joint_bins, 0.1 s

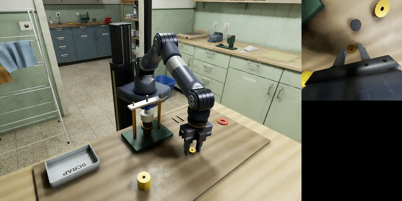R joints 28 62 43 0 75 -2, 609 -298 848, -1 0 -100, 44 90 0, 42. Torso joints 436. Base. Camera 849 -804 1360, -59 65 -48, 73 68 1

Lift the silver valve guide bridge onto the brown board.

129 122 131 129 130 134 98 128 128 128 128
